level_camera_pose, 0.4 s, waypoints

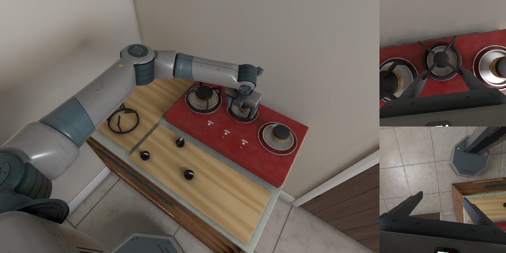R 267 531 -160, 0 100 0, -64 0 77, 128. L 226 711 568, 17 95 25, 82 0 -57, 99. Base. Camera 827, 0 83 56, 100 0 0
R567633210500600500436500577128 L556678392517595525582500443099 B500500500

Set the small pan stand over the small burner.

R567633210500600499436500577128 L556682392518595526582500443085
